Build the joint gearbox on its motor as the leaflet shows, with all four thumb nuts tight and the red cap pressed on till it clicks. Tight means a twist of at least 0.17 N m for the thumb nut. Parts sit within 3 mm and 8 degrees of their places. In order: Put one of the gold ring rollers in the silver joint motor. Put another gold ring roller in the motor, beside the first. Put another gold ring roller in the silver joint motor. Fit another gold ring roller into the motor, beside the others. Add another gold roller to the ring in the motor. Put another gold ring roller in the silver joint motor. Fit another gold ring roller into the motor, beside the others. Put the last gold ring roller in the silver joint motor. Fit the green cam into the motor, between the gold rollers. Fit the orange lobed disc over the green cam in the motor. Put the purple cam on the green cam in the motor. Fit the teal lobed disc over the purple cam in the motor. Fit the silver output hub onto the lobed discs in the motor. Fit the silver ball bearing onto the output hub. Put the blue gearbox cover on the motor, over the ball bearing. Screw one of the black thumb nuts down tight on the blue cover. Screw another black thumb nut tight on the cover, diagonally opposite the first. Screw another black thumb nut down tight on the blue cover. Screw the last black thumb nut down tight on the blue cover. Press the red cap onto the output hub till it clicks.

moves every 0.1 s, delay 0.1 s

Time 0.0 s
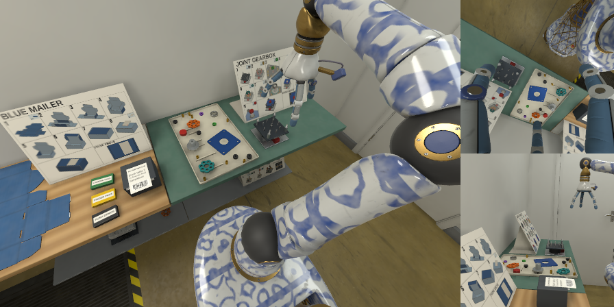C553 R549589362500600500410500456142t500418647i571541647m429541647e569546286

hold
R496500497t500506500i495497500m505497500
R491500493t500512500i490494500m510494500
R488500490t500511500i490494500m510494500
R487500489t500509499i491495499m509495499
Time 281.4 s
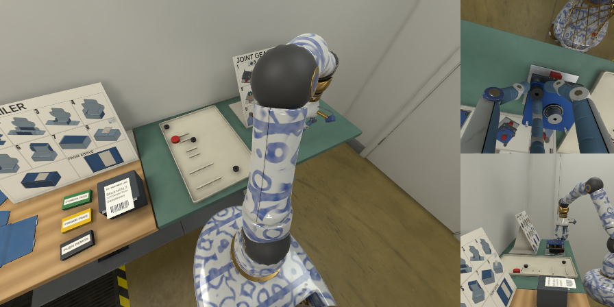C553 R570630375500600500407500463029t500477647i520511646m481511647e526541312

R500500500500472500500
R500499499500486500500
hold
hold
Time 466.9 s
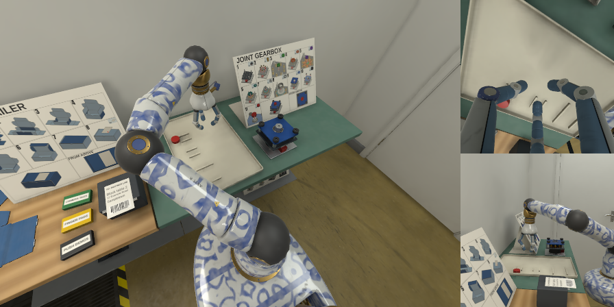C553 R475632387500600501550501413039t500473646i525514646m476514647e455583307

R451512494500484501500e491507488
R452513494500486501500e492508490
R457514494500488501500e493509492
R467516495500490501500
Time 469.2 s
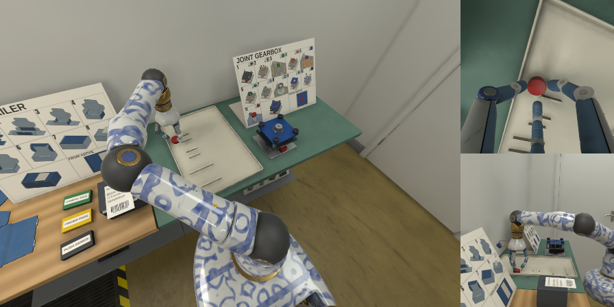C553 R445645383500600501589500545039t500473646i525514646m476514647e452583302

R500500500500456500500e504492501
R500500500500457500500
R500500500500459500500
R500499499500475500500
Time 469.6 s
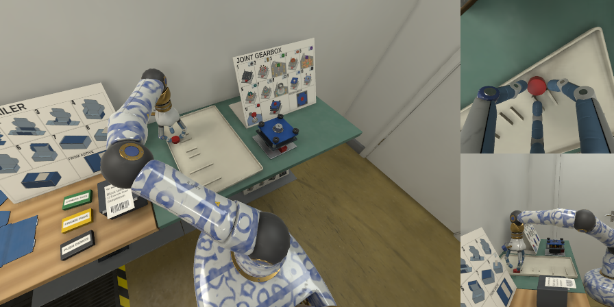C553 R445646383500600501542499591039t500473646i525514646m476514647e454579302

R501499500500491500500
hold
R500500500
hold
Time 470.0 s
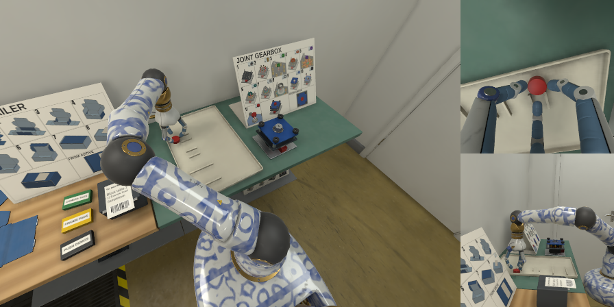C553 R445645383500600501528499596039t500473646i525514646m476514647e455578302

hold
hold
hold
R500502500500495500500e498504501
R500505501500491500500
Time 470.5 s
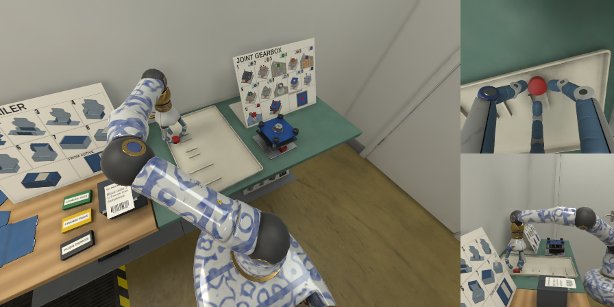C553 R445645383500600501527499596039t500473646i525514646m476514647e455578302

R500508500500494500500
R501509500
R500508500
R500506500
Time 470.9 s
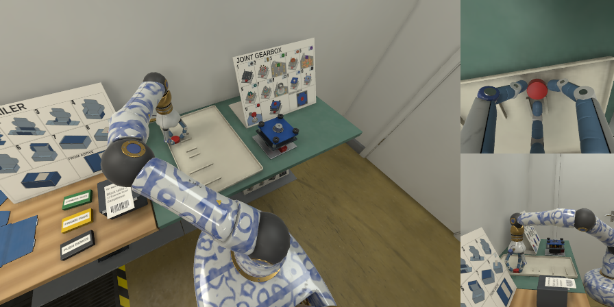C553 R445649383500600501520499598039t500473646i525514646m476514647e454580302

hold
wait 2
Rt500505500i496498500m505497499
hold
Rt500505500m504497500
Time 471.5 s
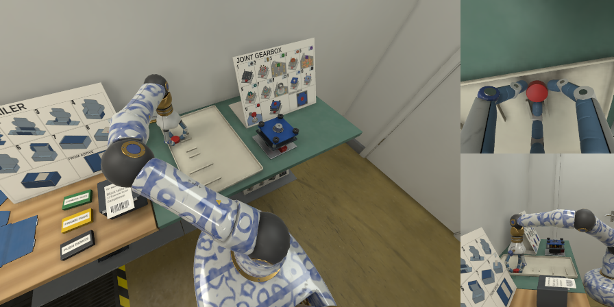C553 R445650383500600501520499598035t500475647i523513646m478513647e454580302

Rt500501499i498499499m502499499
Rt500504498i494497498m506496497
Rt500508497i490494496m510494495
Ri489494495m511493495
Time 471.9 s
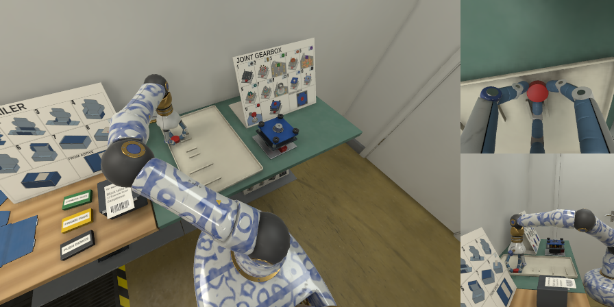C553 R445650383500600501520499598033t500476646i522512646m479512646e454580302

Rt500508497m510494496
R500497500i491495496
R500491500
R504483500
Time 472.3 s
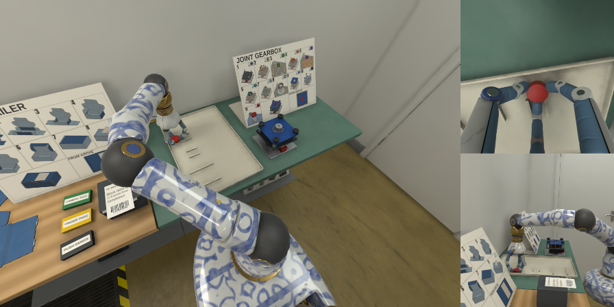C553 R445649383500600501520499598032t500476646i521512646m480512646e454580302

R510474500500501500500
R521472500500502500500
R535478499499503500500e508486499
R545483499499504500500e509487499
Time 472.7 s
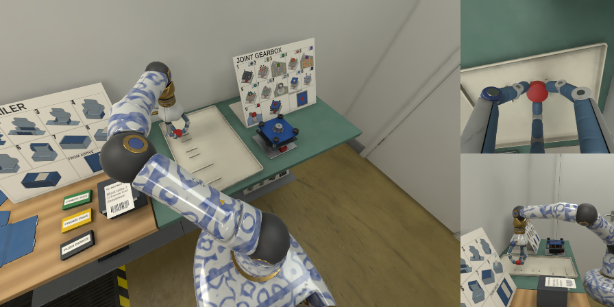C553 R455638383500600501523499597032t500476646i521512646m480512646e458573301

R549486500500504499500e511485500
R550487499500504499500e512485502
R550486499500504499500e512486504
R549486499500505499500e512488506
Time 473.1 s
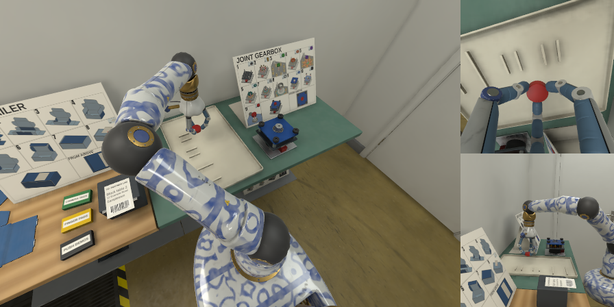C553 R476632382499600501529499596032t500476646i521512646m480512646e463566302

R549487499499505499500e513489508
R550487500499505499500e515489510
R551486500500505500500e516489511
R550486499500505500500t500508497i492494497e516491511
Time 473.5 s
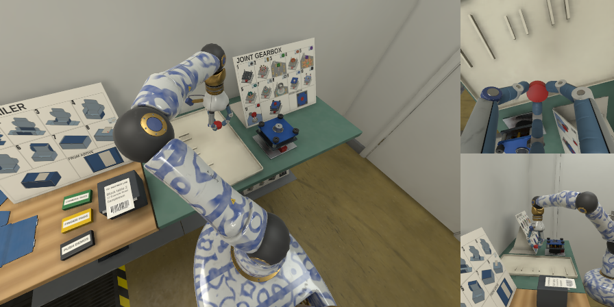C553 R495627382499600500535500594032t500476646i521512646m480512646e468562305

R549487499500505499500e517492512
R549488499500505499500e518492514
R550488499500505499500e519493515
R550490499500505499500e520494517
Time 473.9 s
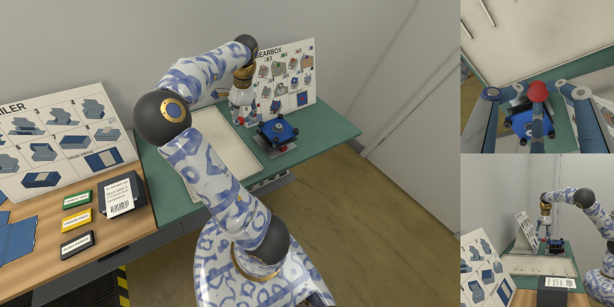C553 R517621381499600500542500591032t500476646i522512646m480512646e476558310

R550494499500505499500e522495518
R550497499500504499500e523497519
R551498499500504499500i490494496m509494496e524499520
R544502500500504500500e522500519
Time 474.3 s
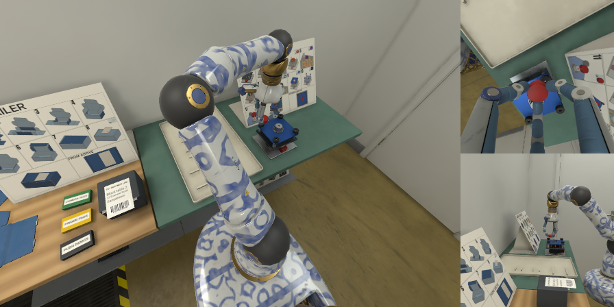C553 R540619381500600500548500588032t500476646i522512646m480512646e486555318

R534509500500503500500e517502516
R523513499500502499500
R512512499
R504508500
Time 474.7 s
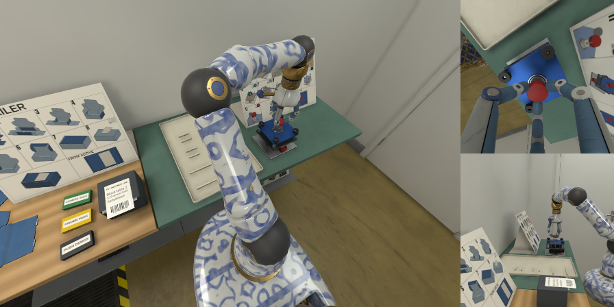C553 R553623380500600500552500586032t500476646i522512646m480512646e494556325

hold
R500501500
hold
hold
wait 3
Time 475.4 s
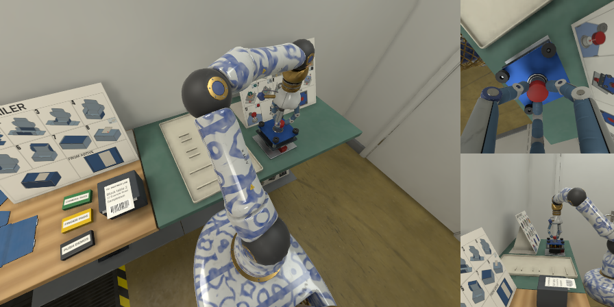C553 R554625380500600500552500586032t500476646i522512646m480512646e494557326

Rt500514494i483490492m515489493
R499502500t500521490i475486486m523485487
R499504500t500521489i475486485m524485485
R500506500
R500506499
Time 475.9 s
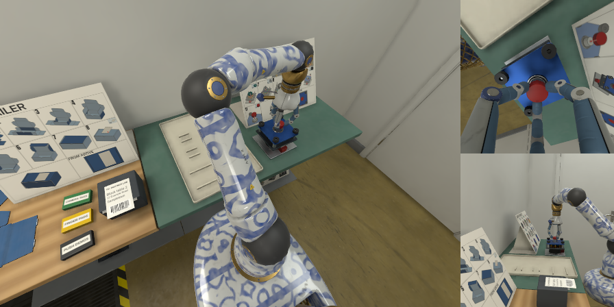C553 R553626380500600500552500586030t500477646i521512646m480512646e493557326

R500506500i477485486
R500505500
R501505500
R500505500
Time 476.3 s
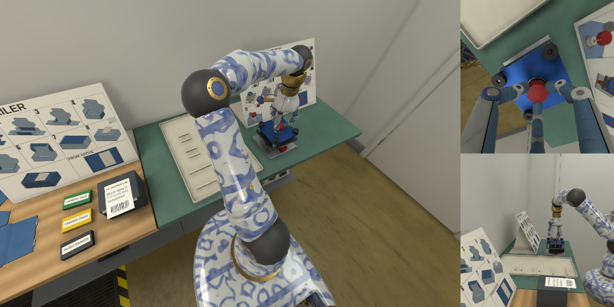C553 R553629381500600500552500586030t500477646i521512646m481512646e493557326

R500506500
R500507500
R500508500i476485486m522485487
hold
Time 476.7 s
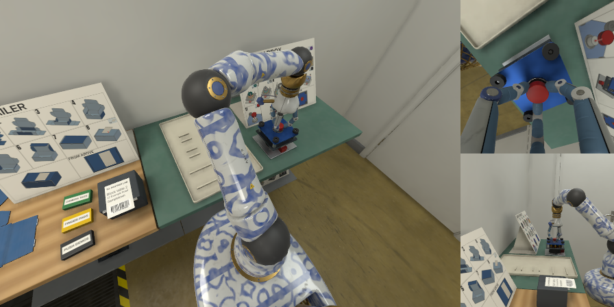C553 R554630381500600501552499586030t500477645i521511645m481512645e493558327

Rt500520491i475487486m524485486
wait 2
R500505500
R500503500
R500501500
R500499500
R500497500
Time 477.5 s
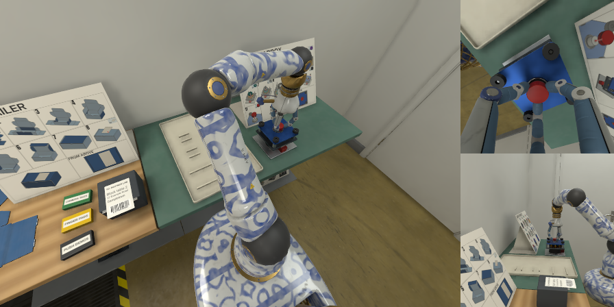C553 R553629380500600500552500586030t500477646i521512645m481512645e494557326

R500496500e498502501
R500496500
R500496500
R500497500
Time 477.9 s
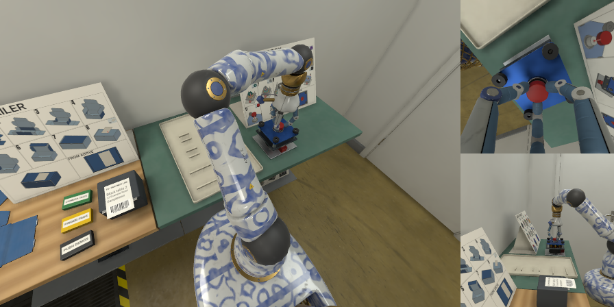C553 R553628380500600500552500586030t500477646i521512645m481512646e493558326

hold
Ri477486486m525486484
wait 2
R500500500
R500503500
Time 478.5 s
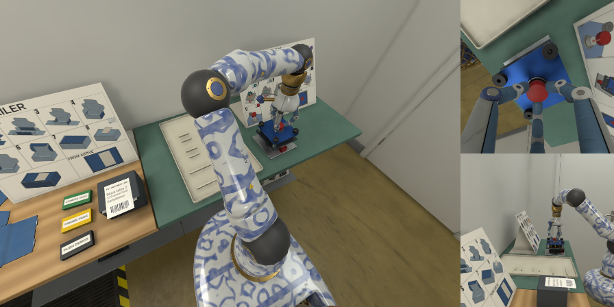C553 R553628380500600500552500585030t500477646i521511645m481512646e493558326

R500504500
R500504500
Rt500515494i483490492m518489491
Rt500516493i481489491m519488490
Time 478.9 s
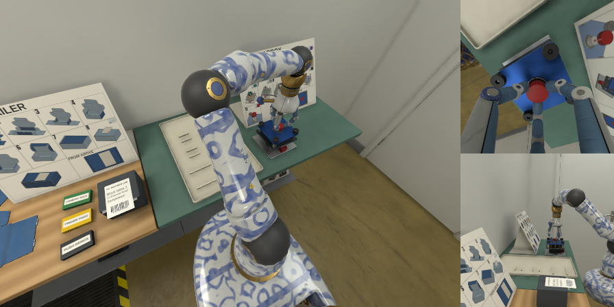C553 R553629381500600500552500586032t500476646i522512645m481512646e493558327

Rt500519491i478488488m522487487
Rt500521490i476486487m524485485
Rt500516493i481489491m519488490
Rt500505498i493496497m507496497
Rt500499500i501500500m499500500
Rt500499500i501501500m499501500
Rt500499500
R500497500
R500491500
R500487500
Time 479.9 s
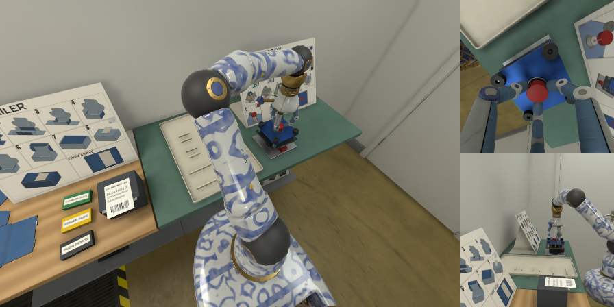C553 R553628380500600500552500586035t500474646i523513646m479514646e493558326

R500486500
R500491500t500499500m498500500
Ri500501501
Rm497500501
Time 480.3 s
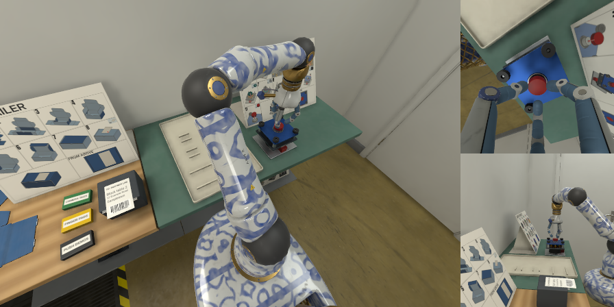C553 R553624380500600500552500586037t500474646i523513646m477513646e494556325

Rt500499501i501501501
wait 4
R500496499t500495500i504503500m496503500
R499492497t500489500i509505500m491506500
R497487491t500485500i513508500m487508500
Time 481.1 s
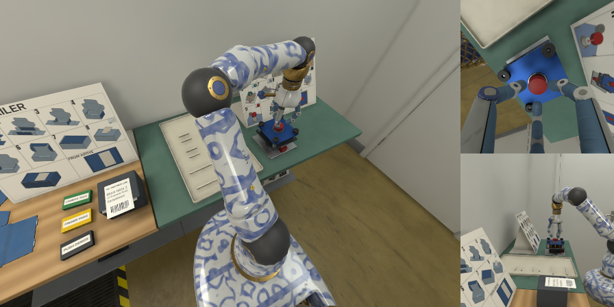C553 R553622380500600500552500586047t500468647i527516647m473516647e494556324

R496483485t500483500i515509500m485509500e495492486
R494479477t500483500i516509500m484509500e492490480
R493479471t500482500i516509500m483509500e490488474
R492481470t500482500i516509500m483509500
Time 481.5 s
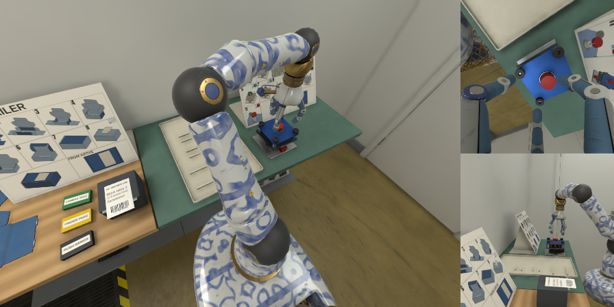C553 R551615372500600501552499586085t500449647i543525647m457525647e492552318

R493483472t500482499i516509499m484509499
R494486478t500483499i516509499m484509499
R496489483t500486500i516509500m485509500
R497492489m490506500
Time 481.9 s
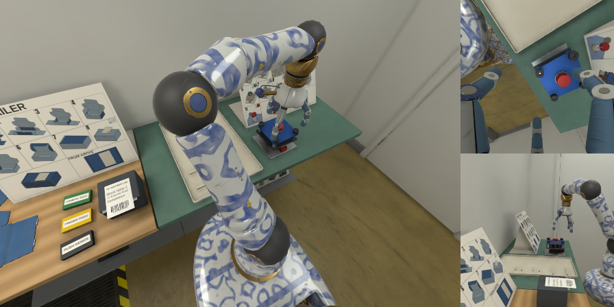C553 R548608361500600501552499585137t500424647i566538647m433538647e488548306

R498495493t500494500
R499498496
hold
R500500500
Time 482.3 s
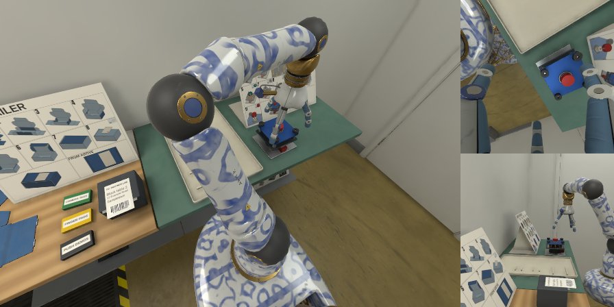C553 R548607358500600500552500585142t500417647i571541647m429541647e487547304

hold
hold
hold
hold
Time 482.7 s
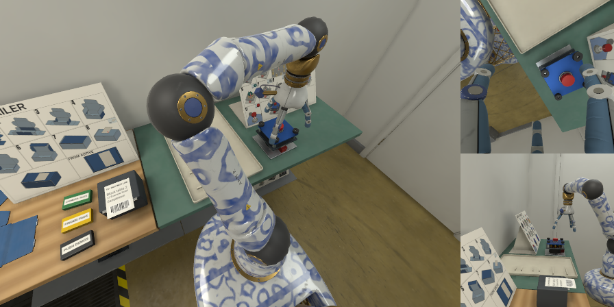C553 R548607359500600500552500585142t500417647i571541647m429541647e487547305

hold
hold
hold
hold
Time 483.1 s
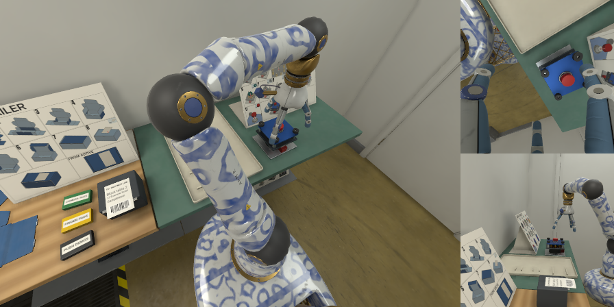C553 R548607359500600500552500585142t500417647i571541647m429541647e487547305

done
